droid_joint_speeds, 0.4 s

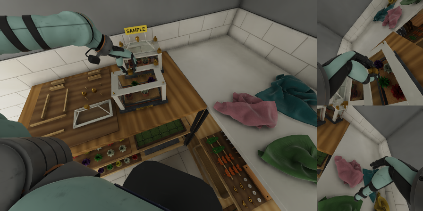R joints -32 113 66 121 120 -77 58, 427 -299 287, 0 0 -100, 98 20 0, 81, tips 13 -10 103, 18 89 104, 3 90 105. L joints 114 101 -103 120 122 -51 8, 466 290 193, -1 0 -100, -76 65 1, 16, tips 13 -25 104, 21 -53 106, 6 -54 105. Torso joints 205. Base. Head 20 47. Camera 154 28 493, 50 23 -83, 34 -94 -6

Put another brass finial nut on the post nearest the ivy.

[0.00, 0.00, 0.00, 0.00, 0.00, 0.00, 0.00, 0.00, 0.000, 0.000, 0.000, 0.000, 0.000, 0.000, 0.000, 0.000, 0.000, 0.13, -0.67, -0.02, 0.05, -0.60, 0.18, 0.98, 0.99, 0.000, 0.000, 0.000, 0.000, 0.000, 0.000, 0.000, 0.000, 0.000, 0.001, 0.000, 0.000, 0.000, 0.00, 0.00]
